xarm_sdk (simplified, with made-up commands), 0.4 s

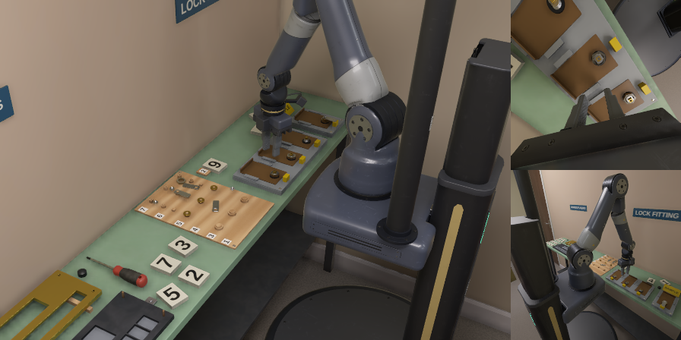R 372 -105 56, 0 -1 -100, -92 40 -1, 32. Base. Camera -260 1253 1008, 37 -74 -57, -89 -46 2
arm.set_servo_cartesian([371.9, -105.2, 55.6, -179.6, -0.4, -113.6])
arm.set_gripper_position(249)
base.move(0.0, 0.0, 0.0)

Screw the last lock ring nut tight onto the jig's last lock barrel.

arm.set_servo_cartesian([442.5, -29.5, 54.5, -178.4, -1.3, -82.7])
